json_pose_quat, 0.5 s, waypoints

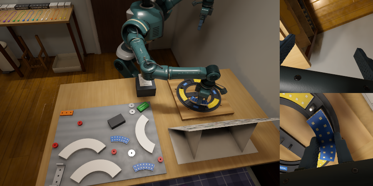R 546 -383 90, 0 0 -100, 8 -100 0, 29. L 389 150 266, 0 0 -100, 0 100 0, 110. Base. Camera 481 -1032 792, -28 59 -76, 90 44 1
{"right": {"position": [0.546, -0.383, 0.090], "rotation": [0.001, -0.999, -0.042, -0.002], "gripper": 0.029}, "left": {"position": [0.389, 0.150, 0.266], "rotation": [0.000, -0.001, 1.000, 0.000], "gripper": 0.110}, "base": [0.000, 0.000, 0.000]}

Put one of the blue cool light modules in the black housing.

{"right": {"position": [0.545, -0.384, 0.069], "rotation": [0.044, -0.997, -0.049, -0.031], "gripper": 0.000}}
